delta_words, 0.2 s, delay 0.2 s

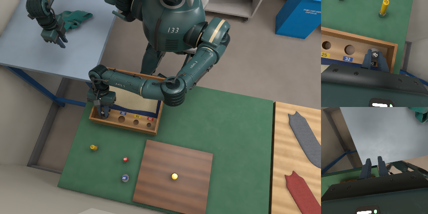R -450 809 589, 0 100 0, 20 0 98, 20. L -263 901 279, -10 87 -48, -98 0 22, 17. Base. Camera 961, 0 95 32, 100 0 0

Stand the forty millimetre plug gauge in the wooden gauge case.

R right 0 L down 9 away 1 close 17 B500500500
